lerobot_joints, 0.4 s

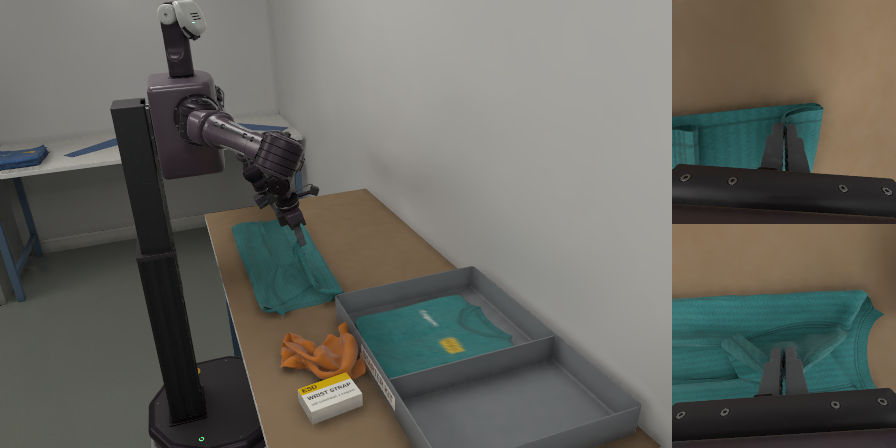R joints 78 62 -109 135 -65 -38 -25, 322 -197 936, 24 1 -97, 2 -100 0, 3. L joints 58 75 -116 119 -10 -42 14, 350 285 834, 42 1 -91, 91 2 42, 3. Torso joints 836. Base. Camera 14 -1662 1645, 25 88 -40, 95 -30 -5
{"right_j1.pos": 77.7, "right_j2.pos": 61.7, "right_j3.pos": -109.5, "right_j4.pos": 135.0, "right_j5.pos": -65.1, "right_j6.pos": -37.8, "right_j7.pos": -24.7, "right_grip.pos": 3, "left_j1.pos": 57.7, "left_j2.pos": 74.9, "left_j3.pos": -116.2, "left_j4.pos": 119.4, "left_j5.pos": -9.9, "left_j6.pos": -42.3, "left_j7.pos": 14.5, "left_grip.pos": 2, "t1.pos": 836.2, "forward.pos": 0.0, "left.pos": 0.0, "turn_left.pos": 0.0}

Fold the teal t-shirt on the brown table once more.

{"right_j1.pos": 84.3, "right_j2.pos": 59.6, "right_j3.pos": -106.2, "right_j4.pos": 131.3, "right_j5.pos": -69.3, "right_j6.pos": -29.9, "right_j7.pos": -23.7, "right_grip.pos": 2, "left_j1.pos": 57.7, "left_j2.pos": 74.9, "left_j3.pos": -116.3, "left_j4.pos": 119.5, "left_j5.pos": -9.7, "left_j6.pos": -42.4, "left_j7.pos": 14.4, "left_grip.pos": 0, "t1.pos": 836.3, "forward.pos": -0.1, "left.pos": -0.2, "turn_left.pos": 0.0}
